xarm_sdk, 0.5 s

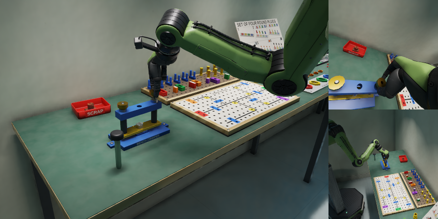R 460 -381 896, 2 2 -100, 52 -85 0, 13, tips 15 27 124, 16 65 125, 6 45 63, -10 43 55. Base. Camera 208 303 1174, 28 -86 -42, -95 -32 2
arm.set_servo_cartesian([460.1, -381.5, 895.9, -179.7, -1.8, 31.3])
arm.set_gripper_position(112)
arm.move_thumb(14.8, 27.5, 124.0)
arm.move_index(15.8, 64.9, 125.1)
arm.move_middle(6.1, 45.4, 62.6)
arm.move_ring(-9.9, 42.9, 55.3)
base.move(0.0, 0.0, 0.0)

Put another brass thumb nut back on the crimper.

arm.set_servo_cartesian([459.6, -381.0, 888.8, -179.7, -1.8, 32.1])
arm.set_gripper_position(121)
arm.move_thumb(14.8, 25.4, 124.0)
arm.move_index(15.8, 66.1, 125.1)
arm.move_middle(6.1, 45.5, 62.7)
arm.move_ring(-9.9, 42.5, 55.6)
